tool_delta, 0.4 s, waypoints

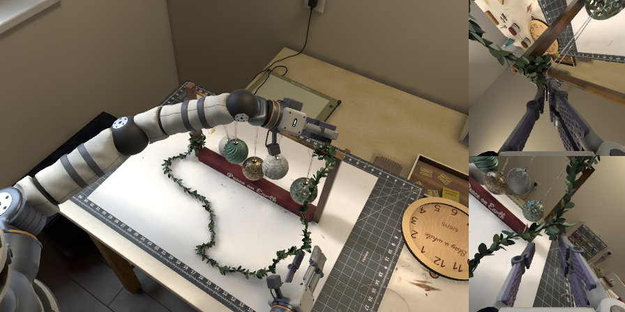R 178 857 363, 45 13 88, 72 -64 -27, 42. L 222 657 584, 90 44 5, -32 58 75, 6. Camera 975, 0 79 62, 100 0 0

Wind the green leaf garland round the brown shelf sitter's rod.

R495498469510490489500 L500500500500500500494
